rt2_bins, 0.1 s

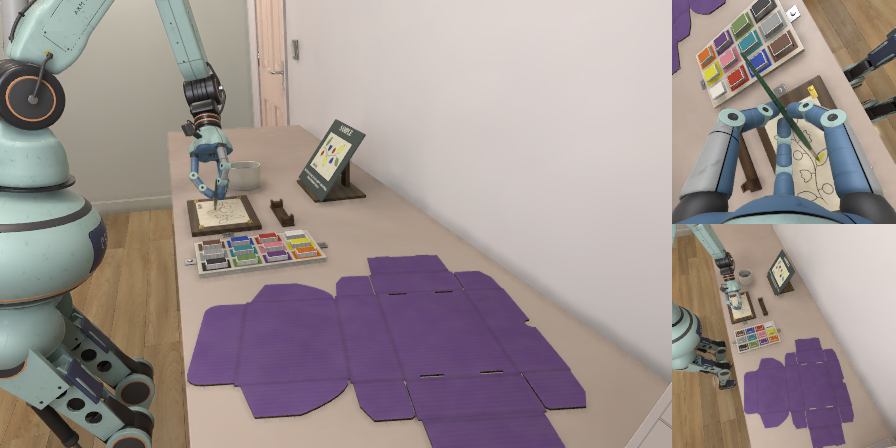R 312 -3 83, 0 -63 -78, -48 68 -55, 10, tips 0 -13 146, 10 6 145, -12 7 147. Base. Camera 237 -1127 418, 28 89 -35, 96 -30 0

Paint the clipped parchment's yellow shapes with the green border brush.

0 126 127 128 128 128 128 255 128 128 128 128 128 128 128 128 128 128 128 128
